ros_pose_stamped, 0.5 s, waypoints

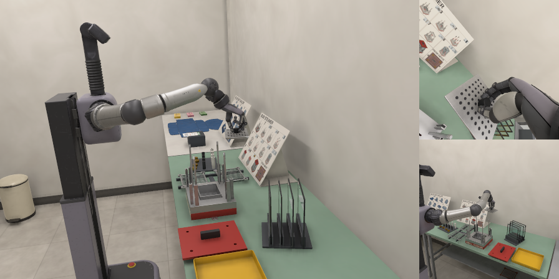R 603 -329 1131, -1 0 -100, 100 -8 -1, 12, tips 12 28 104, 21 51 105, 5 52 104, -8 37 46. Base. Camera 296 -1620 1503, 15 94 -29, 98 -17 -6
pose: {position: {x: 0.6028, y: -0.3287, z: 1.1314}, orientation: {x: -0.734, y: -0.679, z: 0.003, w: 0.001}}
gripper: {position: 0.0118}
thumb: {thumb_x: 0.0123, thumb_y: 0.0275, thumb_z: 0.1040}
index: {index_x: 0.0206, index_y: 0.0514, index_z: 0.1047}
middle: {middle_x: 0.0051, middle_y: 0.0525, middle_z: 0.1045}
ring: {ring_x: -0.0085, ring_y: 0.0366, ring_z: 0.0464}
base: {forward: 0.0000, left: 0.0000, turn_left: 0.000}

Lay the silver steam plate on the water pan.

pose: {position: {x: 0.6028, y: -0.3286, z: 1.1314}, orientation: {x: -0.734, y: -0.679, z: 0.004, w: 0.001}}
gripper: {position: 0.0000}
thumb: {thumb_x: 0.0148, thumb_y: 0.0455, thumb_z: 0.0973}
index: {index_x: 0.0181, index_y: 0.0430, index_z: 0.1022}
middle: {middle_x: 0.0047, middle_y: 0.0426, middle_z: 0.0997}
ring: {ring_x: -0.0084, ring_y: 0.0362, ring_z: 0.0468}
base: {forward: -0.0769, left: 0.1059, turn_left: 0.000}
